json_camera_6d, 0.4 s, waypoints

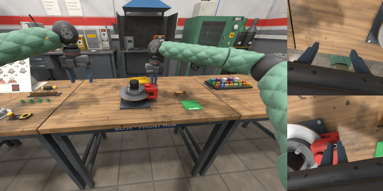R 68 -90 702, 0 85 52, 99 -8 13, 12. L -320 -79 541, 0 85 53, 100 -2 3, 80. Base. Head -6 31. Camera 409, 0 -85 -53
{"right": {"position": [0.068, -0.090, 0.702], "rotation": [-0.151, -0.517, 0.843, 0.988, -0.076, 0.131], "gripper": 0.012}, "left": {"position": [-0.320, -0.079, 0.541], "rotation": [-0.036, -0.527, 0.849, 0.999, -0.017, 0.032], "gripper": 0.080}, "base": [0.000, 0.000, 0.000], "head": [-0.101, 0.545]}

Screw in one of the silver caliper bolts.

{"right": {"position": [0.068, -0.091, 0.702], "rotation": [0.691, -0.378, 0.616, 0.723, 0.366, -0.585], "gripper": 0.000}, "left": {"position": [-0.320, -0.079, 0.541], "rotation": [-0.036, -0.527, 0.849, 0.999, -0.016, 0.033], "gripper": 0.080}, "base": [0.000, 0.000, 0.000], "head": [-0.101, 0.545]}
